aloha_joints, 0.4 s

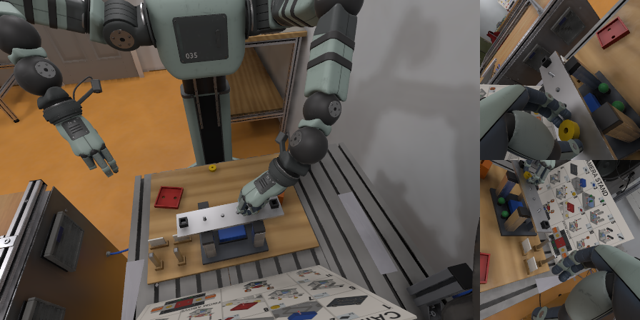R joints 161 64 22 128 41 -5 -64, 436 -266 223, 0 -1 -100, 86 51 -1, 44, tips 12 11 105, 20 68 106, 6 68 105, -8 34 55. L joints 116 12 26 78 -8 -34 -74, 564 52 136, -1 1 -100, -19 98 1, 25, tips 12 -21 105, 20 -59 106, 5 -58 105, -9 -36 48. Torso joints 746. Base. Camera 844 -40 635, -65 13 -75, 20 98 0
[2.032, 0.211, 0.462, 1.363, -0.147, -0.587, -1.287, 0.31, 0.012, -0.021, 0.105, 0.020, -0.059, 0.106, 0.005, -0.058, 0.105, -0.009, -0.036, 0.048, 2.818, 1.121, 0.376, 2.231, 0.713, -0.083, -1.112, 0.55, 0.012, 0.011, 0.105, 0.020, 0.068, 0.106, 0.006, 0.068, 0.105, -0.008, 0.034, 0.055, 0.746, 0.000, 0.000, 0.000]

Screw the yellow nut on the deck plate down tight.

[2.161, 0.148, 0.574, 1.710, 0.334, 0.104, -0.456, 0.34, 0.012, -0.020, 0.105, 0.020, -0.059, 0.106, 0.005, -0.060, 0.105, -0.009, -0.034, 0.053, 2.815, 1.120, 0.376, 2.228, 0.711, -0.084, -1.114, 0.55, 0.012, 0.011, 0.105, 0.020, 0.068, 0.106, 0.005, 0.068, 0.105, -0.008, 0.034, 0.055, 0.746, 0.000, 0.000, 0.000]
